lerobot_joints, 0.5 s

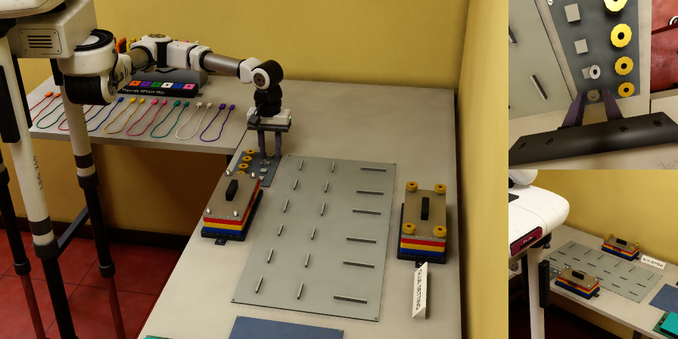R joints -86 81 94 115 100 90 66, 633 201 20, 1 0 -100, -99 11 -1, 32. Torso joints 630. Base. Camera 827 -1415 929, -13 85 -51, 99 12 -4
{"j1.pos": -85.8, "j2.pos": 80.8, "j3.pos": 93.9, "j4.pos": 115.5, "j5.pos": 100.1, "j6.pos": 89.9, "j7.pos": 66.2, "grip.pos": 29, "t1.pos": 630.1, "forward.pos": 0.0, "left.pos": 0.0, "turn_left.pos": 0.0}

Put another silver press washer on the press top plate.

{"j1.pos": -85.8, "j2.pos": 81.6, "j3.pos": 92.9, "j4.pos": 115.9, "j5.pos": 99.0, "j6.pos": 90.5, "j7.pos": 66.0, "grip.pos": 14, "t1.pos": 630.1, "forward.pos": -0.1, "left.pos": 0.0, "turn_left.pos": 0.0}
